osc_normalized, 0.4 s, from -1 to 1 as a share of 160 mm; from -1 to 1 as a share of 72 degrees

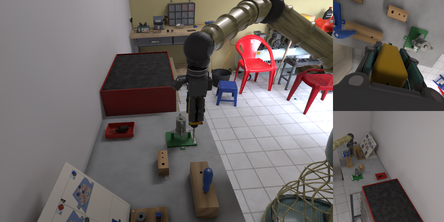R 765 135 294, 0 0 -100, 27 -96 0, 42. Camera 729 699 695, 20 -79 -57, -98 -22 -4

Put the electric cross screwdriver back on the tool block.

[-0.226, 0.455, -0.157, -0.003, 0.000, -0.014, 0.43]
